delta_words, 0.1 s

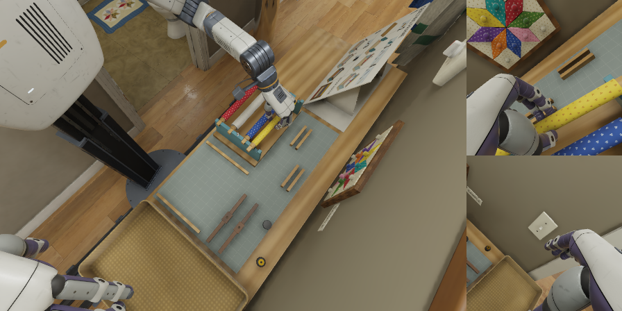R -178 282 -26, 0 100 0, 90 0 -44, 96, tips 15 -12 123, 21 106 124, 4 106 125, -13 107 122, -28 104 102. L 126 668 383, 0 100 0, -77 0 64, 16, tips 15 -31 124, 24 -61 126, 6 -62 125, -10 -42 56, -22 -42 51. Base. Camera 802, -2 93 37, 100 2 0

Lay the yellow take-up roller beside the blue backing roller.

R right 0t500500500 L right 18 down 5 away 12 tipaway 0 close 15t501485496i498507498m500506498r500500500l500500500 B500500500
